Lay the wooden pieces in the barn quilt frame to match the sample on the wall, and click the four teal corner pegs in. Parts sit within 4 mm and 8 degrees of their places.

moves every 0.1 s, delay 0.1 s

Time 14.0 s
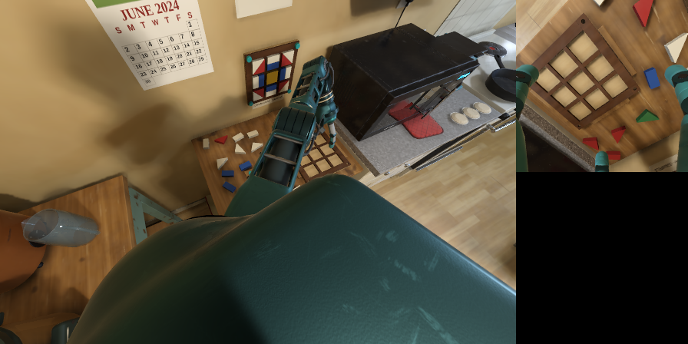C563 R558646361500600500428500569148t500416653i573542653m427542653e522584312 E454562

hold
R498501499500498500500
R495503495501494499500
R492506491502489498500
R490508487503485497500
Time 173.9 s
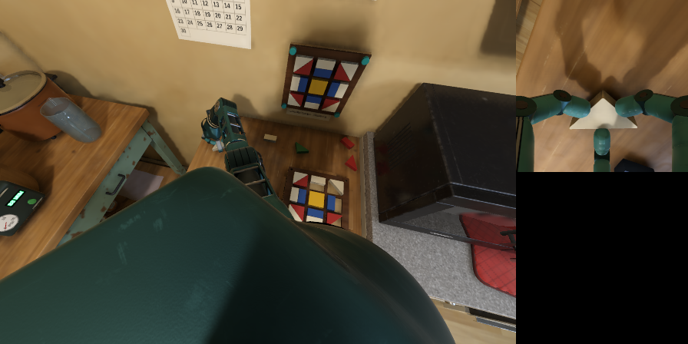C563 R456676369501600500598499480030t500478637i521512637m479512637e491609303 E554562

Rt500507494i488493491m512493491
Rt500513490i480489484m519489485
Rt500514490i479488483m520488484
hold
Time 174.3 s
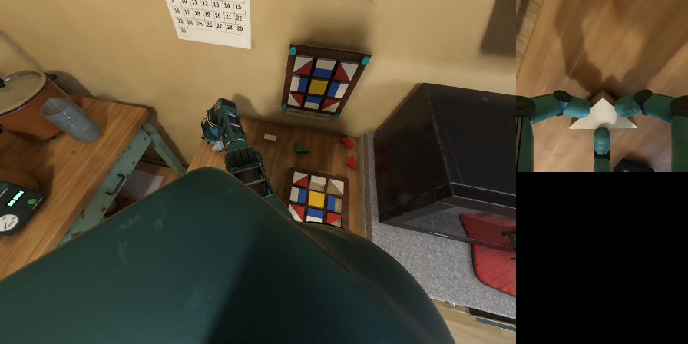C563 R456676369501600500598499480030t500478636i521512637m479512636e491609303 E554562

hold
R500492500
R501483499500499501500i480488484
R507476495500493501500
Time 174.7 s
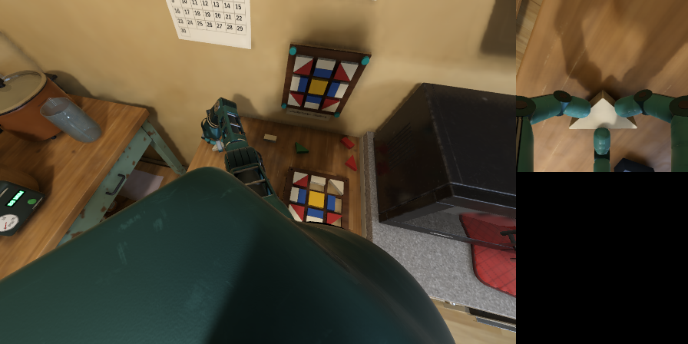C563 R456674369500600500598500480030t500478636i521512637m479512636e492610302 E554562

R514474489500486500500
R524477481500477500500
R531483477500469500500m520489485
R535488478503465500500
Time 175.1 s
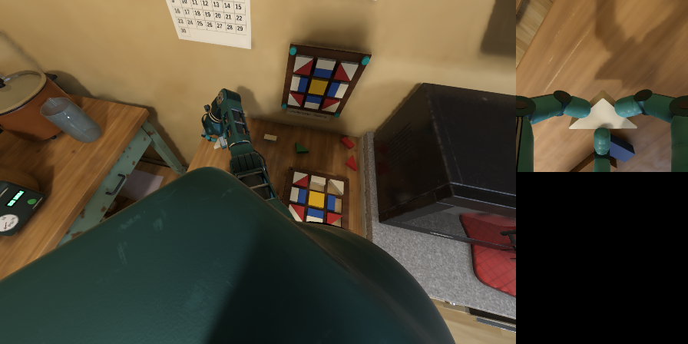C563 R463664363500600501600500505030t500478636i521512637m479512636e497615300 E554562

R533489486508466501500
R527489504517471503500
R522488521525476504500
R521488527530478501500
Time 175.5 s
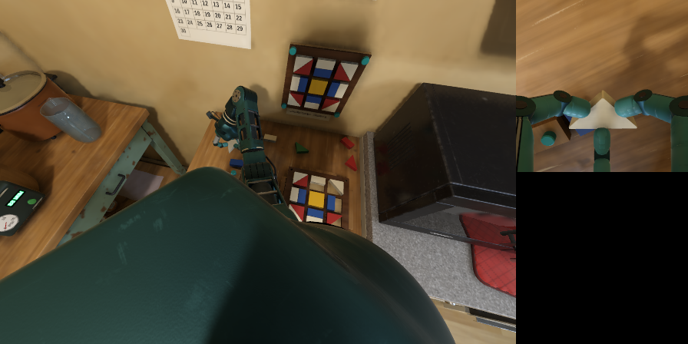C563 R476659364492597523586495551030t500478636i521512637m479512636e504621296 E554562

R523489526532478497500
R527490522530478490500
R530490520528479485500
R533491517525479480500
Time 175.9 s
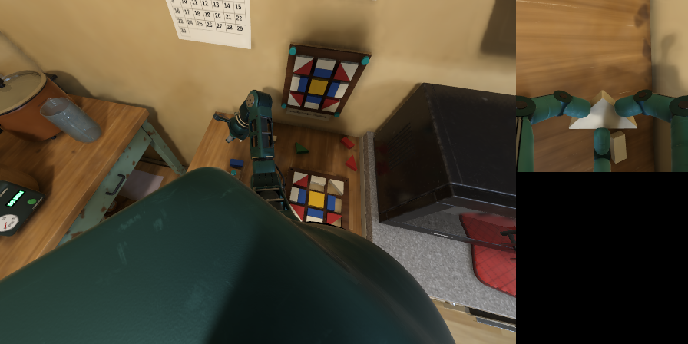C563 R485654373488582556568465565030t500478636i521512637m479512636e508626291 E554562

R535492513523480476500
R536493509519480472500
R537494506514480469500
R538494501509480467500
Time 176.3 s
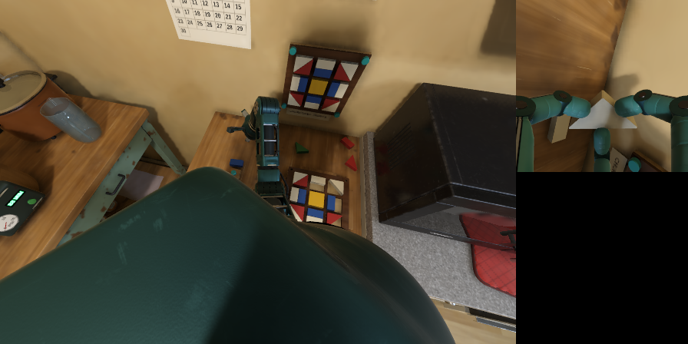C563 R500651379494565576528428563030t500478636i521512637m479512636e510630287 E554562

R539496496505481467500
R541497492501481466500
R542497488497482465500
R542498482493483465500
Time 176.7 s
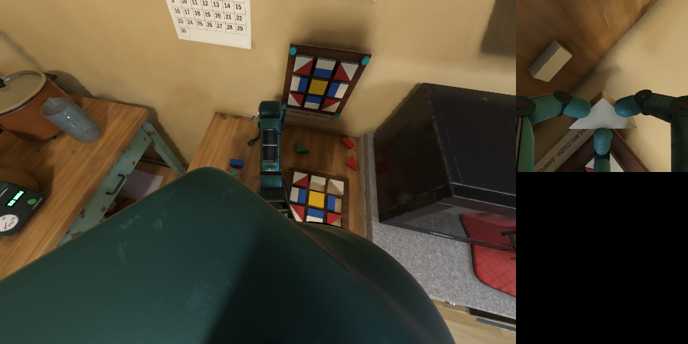C563 R518649377502561579474424559030t500478636i521512637m479512636e512632284 E554562

R542498477489485466500
R544498470484486468500
R545498463480488469500
R543497457478490472500t500513491m519489486
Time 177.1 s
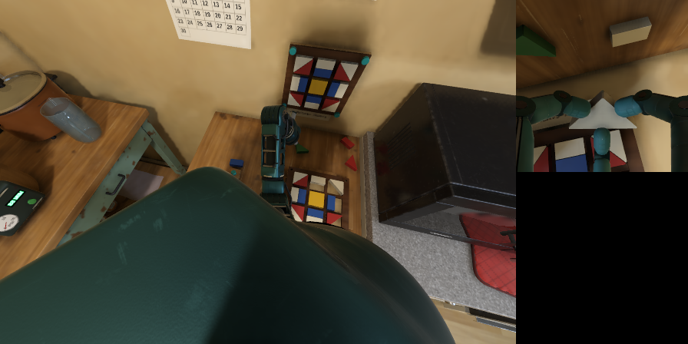C563 R536648366516571569431458559030t500478636i521512636m479512636e513635280 E554562

R540497452476491476500
R537498448475493481500
R533500444476494486500
R528502442477494491500
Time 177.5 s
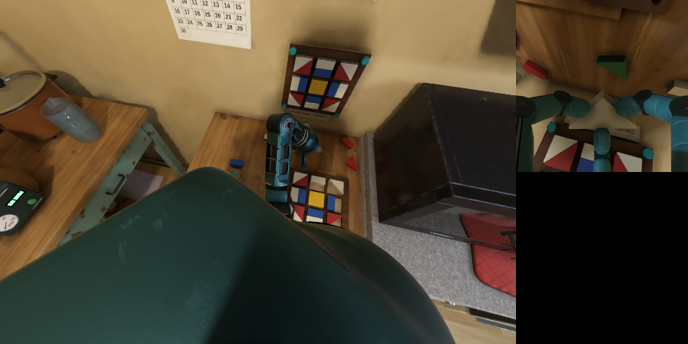C563 R553648345533583545417502556030t500478636i521512636m479512636e515638273 E554562

R524505441478494496500
R521509439480493500500
R518512439482492504500
R515515438484491508500
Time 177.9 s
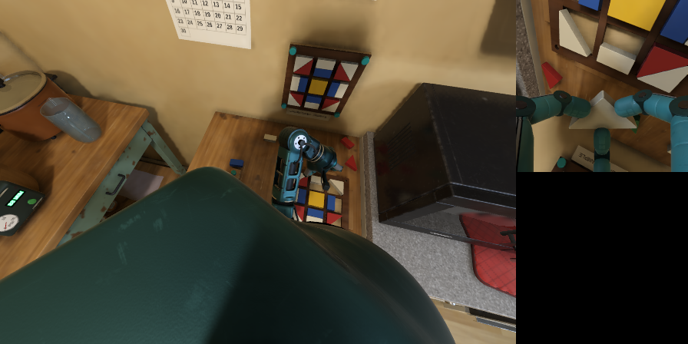C563 R563651319533592523412520543030t500478636i521512636m479512636e518643261 E554562

R512517438485491512500
R509519438486489515500
R508520440488487516500
R513518447491484513500
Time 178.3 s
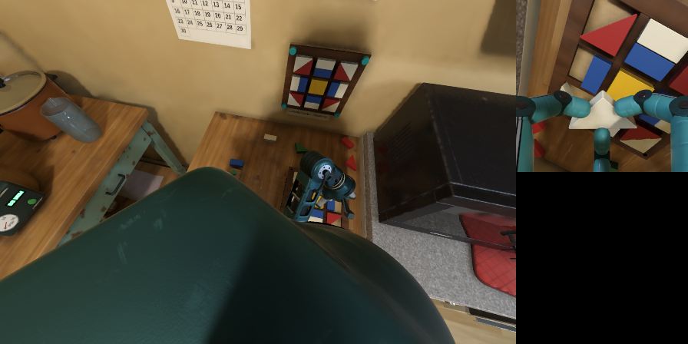C563 R567659289509599505403508523030t500478636i521512636m479512636e520647247 E554562

R518515457494481509500
R519513471496483505500
R517512482498487501500
R510508492500493499500
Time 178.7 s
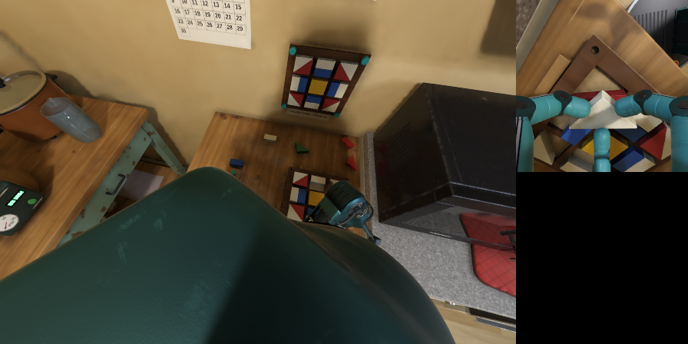C563 R573665276499600500400499501030t500478636i521512636m479512636e518648240 E554562

R504503497
R500500500500500500500
hold
hold
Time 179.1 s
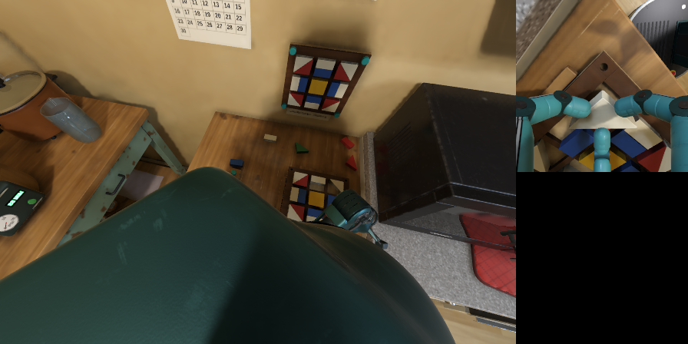C563 R575666275500600500400500497030t500478636i521512636m479512636e518648239 E554562

R501504499
R502508498500501500500
R501509498
R500508500
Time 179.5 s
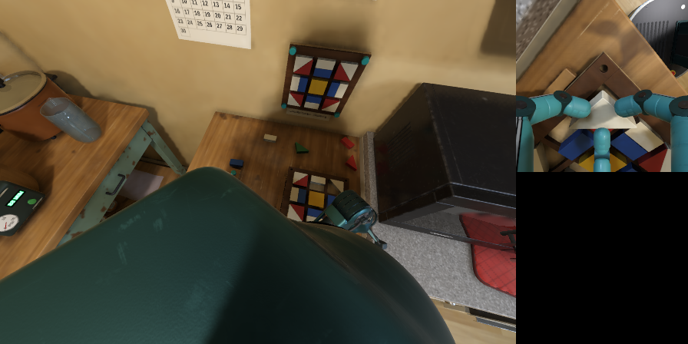C563 R575668274499600500400499498030t500478636i521512636m479512636e517648238 E554562

R499507502
R499505503
R499504502
R500504500
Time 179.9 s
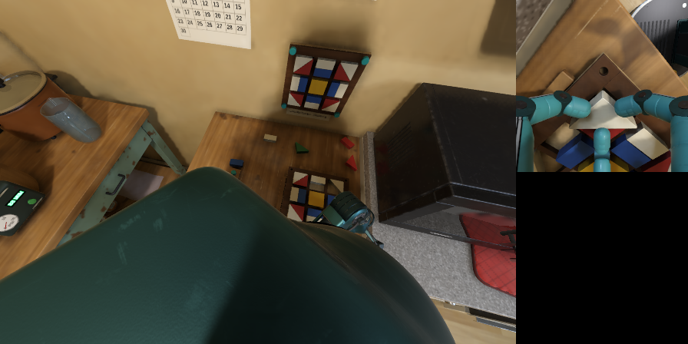C563 R575671275500600500400500498030t500478636i521512636m479512636e516648237 E554562

R500504500
R500503500
hold
hold
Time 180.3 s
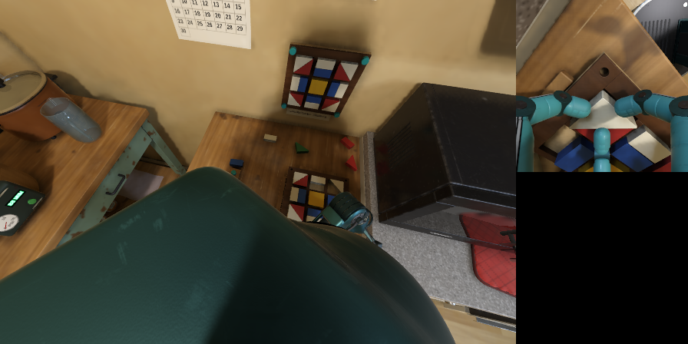C563 R575672275500600500400500498030t500478636i521512636m479512636e515648237 E554562

hold
Rt500507496i489493493m510493494
Rt500499500i499500500m501500500
Ri501500500m499500500
Rt500498500i502501500m498501500
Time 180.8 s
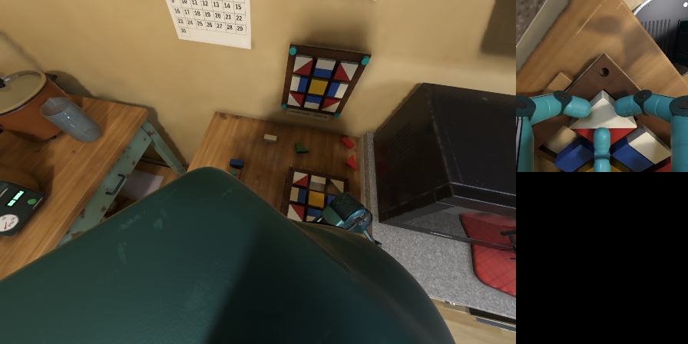C563 R575672275500600500400500498030t500477636i520512637m479512637e515648237 E554562

Rt500497500i503502500
Rt500495500i504502500m497502500
hold
hold
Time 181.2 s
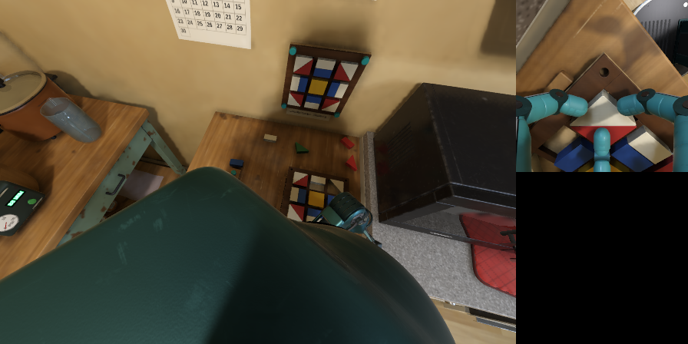C563 R575672275500600500400500498038t500473636i524514637m476514637e515648237 E554562

hold
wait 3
R500492500t500495501i504502501m496502501
R501484503t500492506i509505508m491505508
R504479513t500486515i511506514m490506513
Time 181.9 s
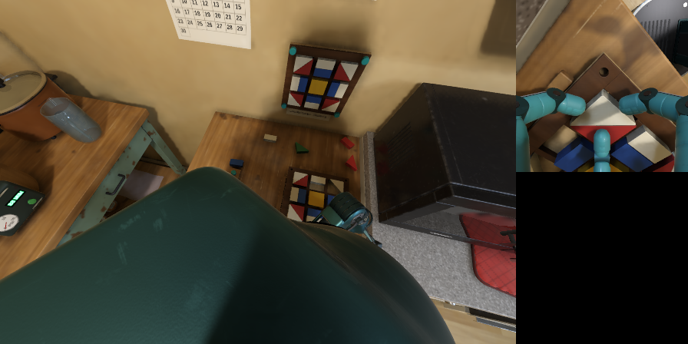C563 R575670275500600500400500498044t500469637i526515637m474515637e517648238 E554562

R507479526500501500500t500483514i511506511m485508513
R511482541499503501500t500482509i515509508m484509508
R514486553500504501500t500484503i517510504m483510504
R517489560500505500500t500484500i518510502m484510501
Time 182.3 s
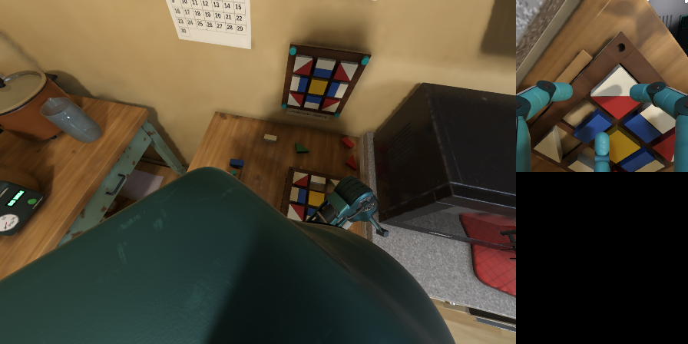C563 R579662288499600500400499501084t500449653i543525652m456525652e528645253 E554562

R517492563500507499500t500485500i513508500m487507500
R517494564500508499500
R517495564501509500500t500495500
R518496564501510500500
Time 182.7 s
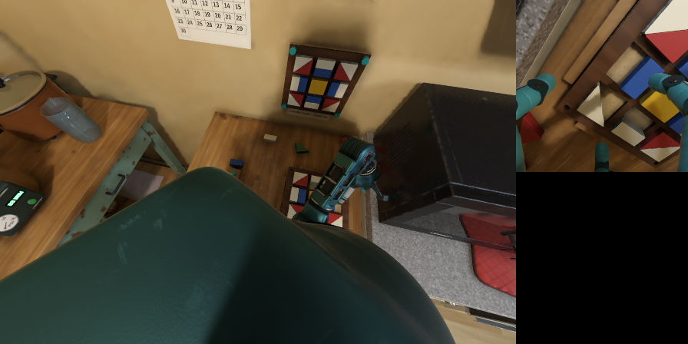C563 R586659314500600499401500511118t500432653i558534652m442534652e538634273 E554562

R518498564501511499500
R517499558501511499500
R515499552501510499500
R511500541501508499500
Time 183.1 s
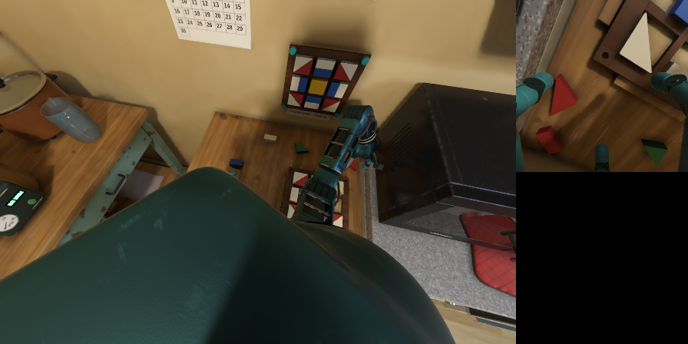C563 R593658339499600499403500526119t500432653i559534652m441534652e545616291 E554562

R508500530501506499500
R505501516
hold
hold
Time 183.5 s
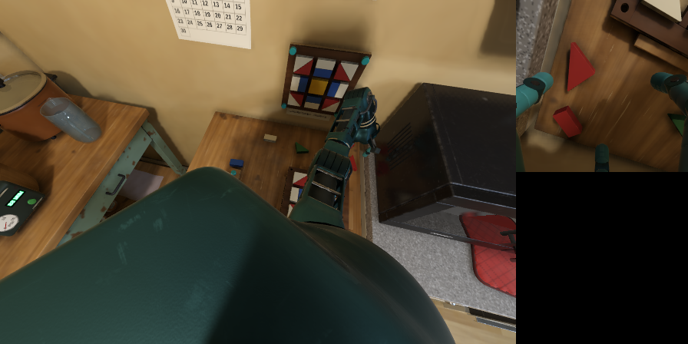C563 R596658350500600499406500533119t500432653i559534652m441534652e547605298 E554562

R500500500
R500500500
hold
R500505500e500505500
R500513499e500513500
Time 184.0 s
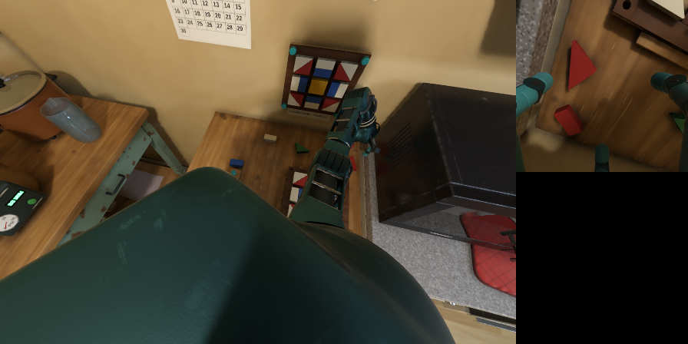C563 R596658350500600500406500533119t500432653i559534652m441534652e547606298 E554562

R500519499e500519500
R500520500e501520500
R500516501e501517500
R500508500e501510500
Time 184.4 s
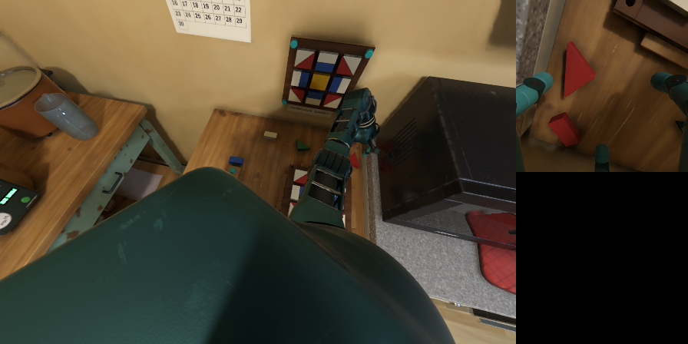C563 R596659350500600500406500533119t500432653i559534652m441534652e547606298 E554562

R500501500
hold
hold
hold
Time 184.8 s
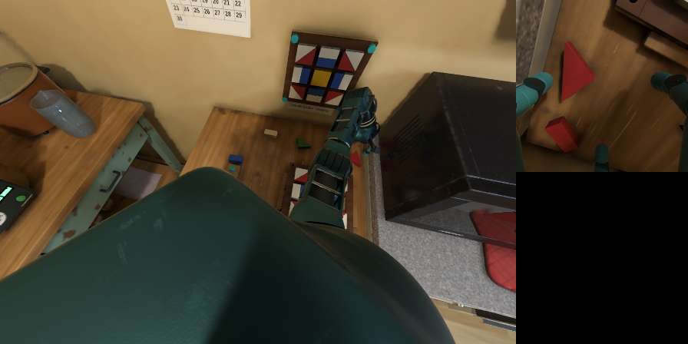C563 R596658350500600500406500533119t500432653i559534652m441534652e547605298 E554562

R501506500500501501500
R502512499
R502515499
R501514500
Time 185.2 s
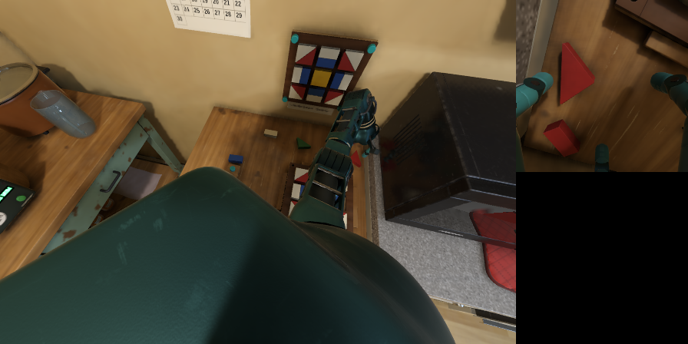C563 R596661350499600500406500534119t500432653i559534652m441534652e548605298 E554562

R500511500
R500507500
hold
hold
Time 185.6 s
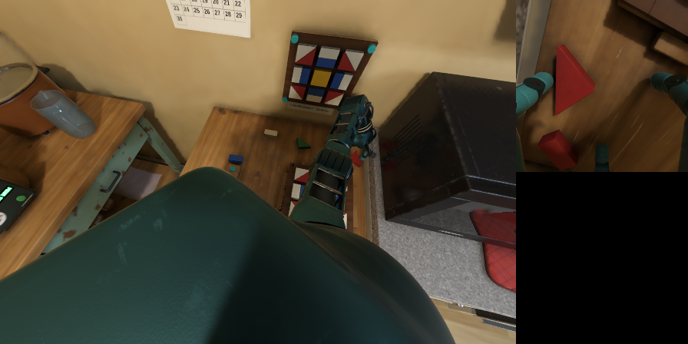C563 R597665350500600500406500534119t500432653i559534652m441534652e548605298 E554562

hold
R498500500t500509500i495497500m505497500
R495500500t500515500i490494500m510494500
R491500500i489494500m511494500
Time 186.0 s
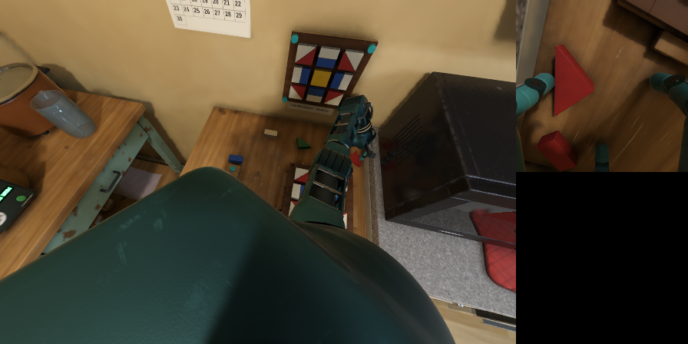C563 R596665350500600500406500534108t500440653i555532652m445532652e547606298 E554562

R487500500t500506500i489494500m511494500
R484500500t500502500i489494500m511494500
R483500500t500502500i489494499m511494499
R483500500t500505500i490494494m510494494
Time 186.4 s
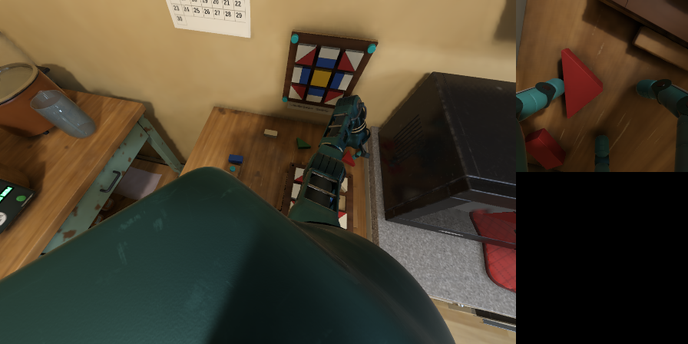C563 R590665350500600500406500534083t500446653i541524652m459524652e544610297 E554562

R483500500t500508500i490494489m510494489
R486500500t500512495i489494486m511494486
R488499500t500512491i490494490m510494490
R493495500t500511488i497498495m503498495
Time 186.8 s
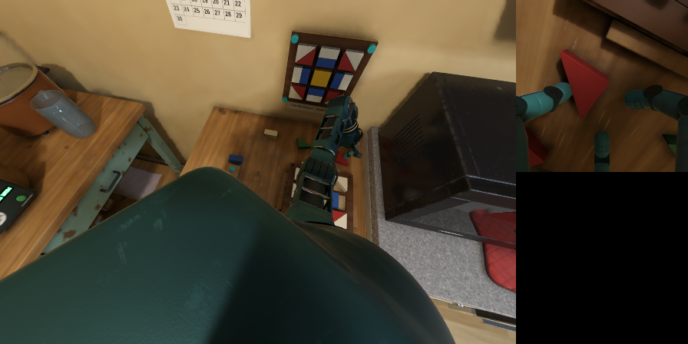C563 R584665350500600500406500534053t500459648i527516638m473516638e540614296 E554562

R497490499t500512488i498499498m502499498
R501485499500498500500t500509495i497498498m503498498
R503482497500495500500t500506502i489494495m511494495
R507483493500489500500t500495503i499499500m501499500
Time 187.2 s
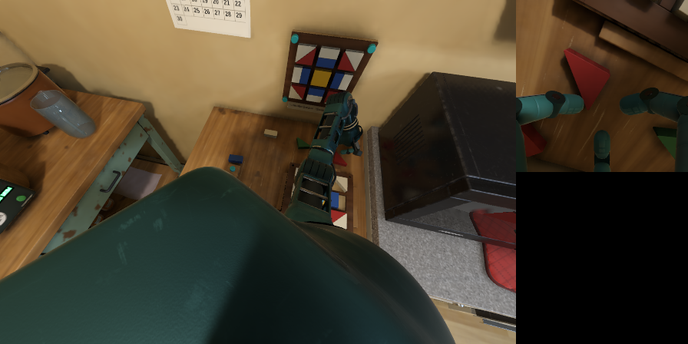C563 R583660350500600500405500530038t500471639i523513635m477513635e540614296 E554562

R510488490500484500500t500498497
R512499488500481500500t500500495
R512508489500481500500t500504496
R508514492500487500500i495497498m505497498
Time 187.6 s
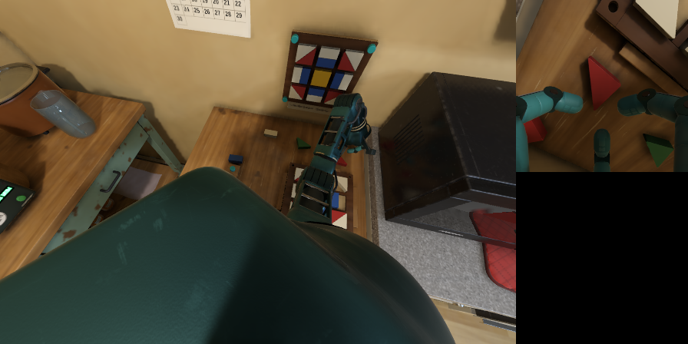C563 R588658345500600500400500506040t500470637i524514636m476514636e541620290 E554562

R504515496500493500500t500507497i488493493m512493493
R501510499t500501500i501501500m499501500
R500504500
hold
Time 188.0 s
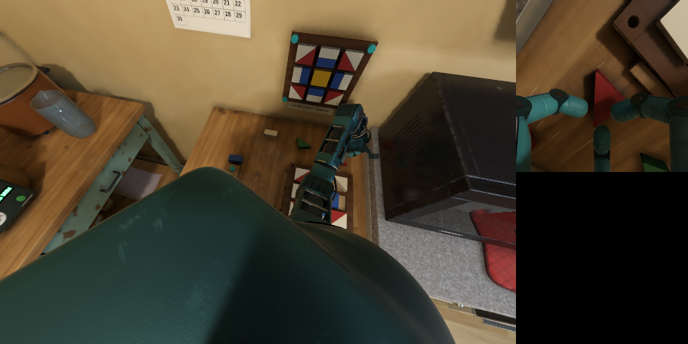C563 R589662344500600500400500499033t500473636i521512635m479512635e541622288 E554562

Ri504502502m496502502
R500499500
R500494500500499500500
R500489499500496500500
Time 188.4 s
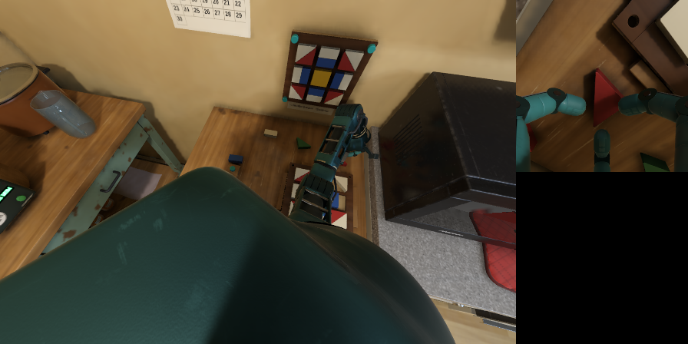C563 R589662344500600500400500499039t500472636i524514636m476514636e541622288 E554562

R499490499500489500500
R498494498500483500500
R497499497500478500500
R496503497500476500500
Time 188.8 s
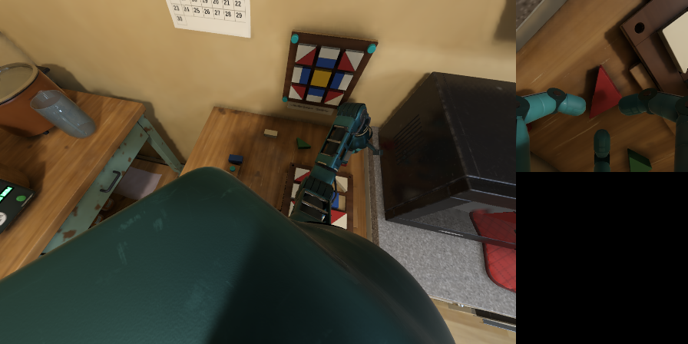C563 R588659343500600500404500473040t500472636i524514636m476514636e541624286 E554562

R497508497500479500500
R498511498500486500500
R499508499500493500500
hold
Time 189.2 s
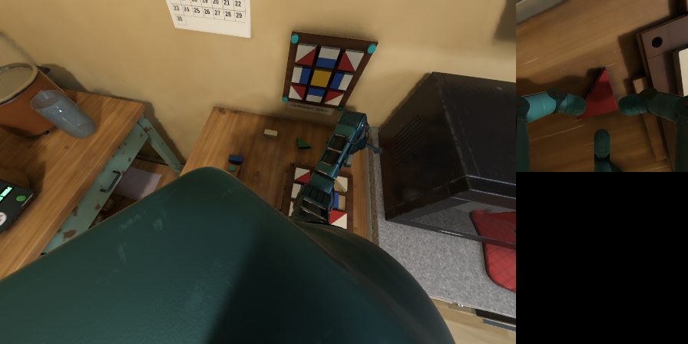C563 R587662343500600500410500456040t500472636i524514636m476514636e540627282 E554562

R500500500
hold
R500501500
R500507500
R500513500
R500514500
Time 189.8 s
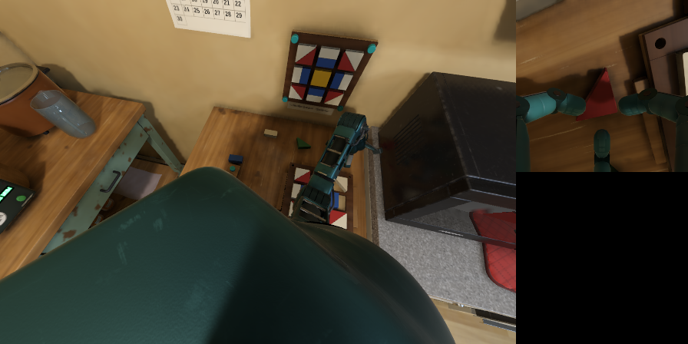C563 R587664343500600500410500456040t500472636i524514636m476514636e539628281 E554562

R500510500
hold
R500501499
hold
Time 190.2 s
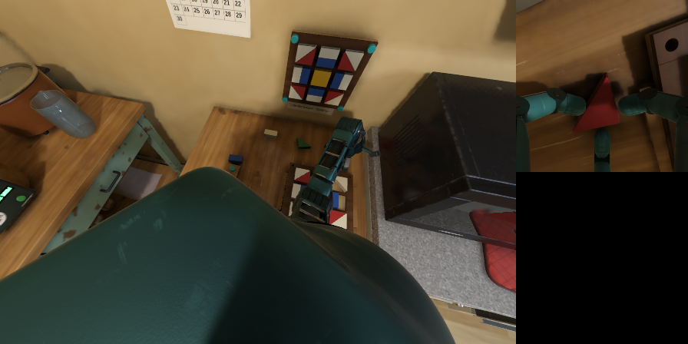C563 R587667343500600500410500456040t500472636i524514636m476514636e539629281 E554562

hold
Rt500504500i498499500m502499500
Rt500506500i496498500m504498500
R500500500501500501500i496497500
Rt500504500i496497500m504498500
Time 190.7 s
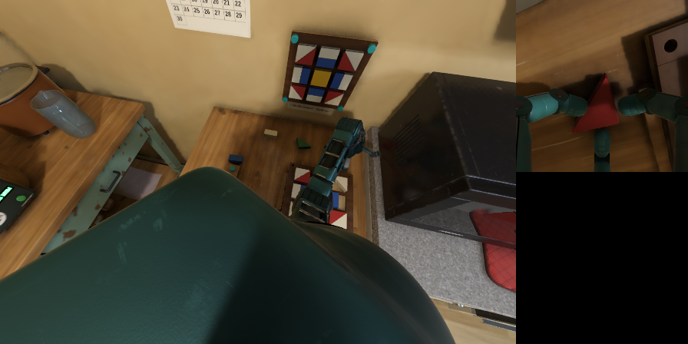C563 R587667343500600500410500456033t500476636i522513636m478513636e539629280 E554562

R500500500500500500500i496498500m504498500
Rt500501498i495497497m505497497
Ri494497496m506497496
Rt500502497i493496495m507496495
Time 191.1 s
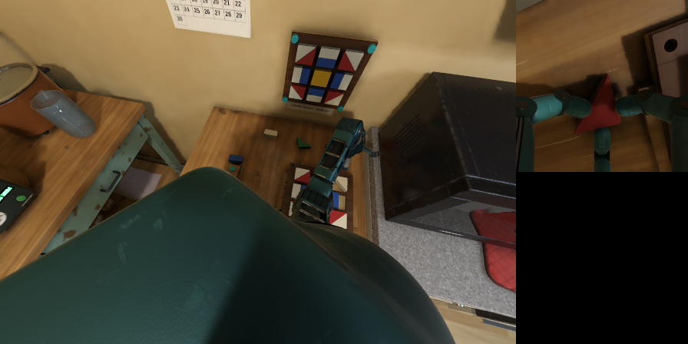C563 R587667343500600500410500456030t500477636i521512637m479512637e539629281 E554562

Rt500504498
hold
Ri493496495m507496495
R500499500t500505497i492495495m508495495
R500494500t500506497m509495495
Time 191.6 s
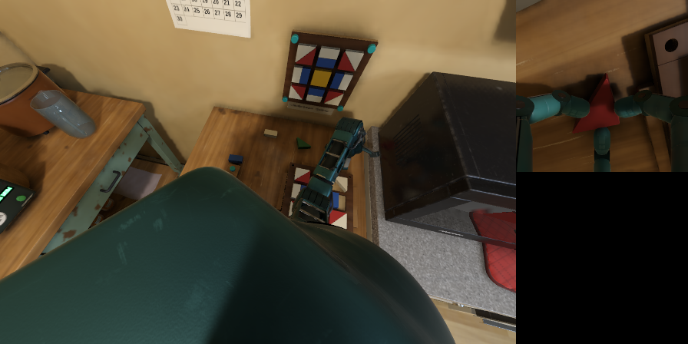C563 R587667343500600500410500456030t500477636i520512636m480512636e539629280 E554562

R500487500i491494494m509494494
R500478498t500507496i490494493m510494493
R498472493
R494472480500498500500t500508496i489493493m511493493
